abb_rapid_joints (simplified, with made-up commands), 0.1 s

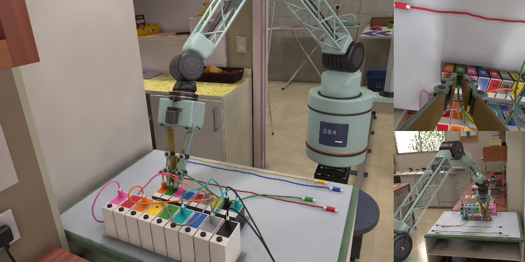R joints 23 48 85 18 28 -37, 972 -344 89, 37 0 -93, 1 100 1, 13. Torso joints 49. Base. Camera 1692 170 597, -80 -47 -38, -48 87 -7
MoveAbsJ [22.9,48.4,85.2,18.4,27.7,-37.4], v10, fine, tool0;
g_MoveTo 13.2;
Set_torso [48.8];
Set_base [0.0,0.0,0.0];

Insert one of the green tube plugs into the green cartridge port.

MoveAbsJ [23.1,48.2,85.7,20.0,27.0,-39.3], v80, fine, tool0;
g_MoveTo 25.0;
